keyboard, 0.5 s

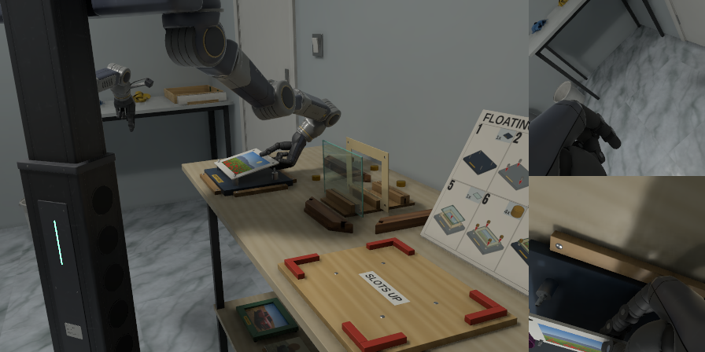R -20 399 1549, -100 7 -4, 8 99 -13, 0, tips 16 38 124, 25 48 125, 9 52 124, -10 43 56, -22 42 51. L -522 350 1928, 0 100 0, 17 0 -99, 25, tips 15 -19 125, 15 -75 126, 6 -43 74, -10 -40 66, -22 -39 60. Base. Camera 463, -1 28 96, 100 5 0

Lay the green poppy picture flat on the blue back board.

R> d1 f10 k1 q3 l14 L> x1
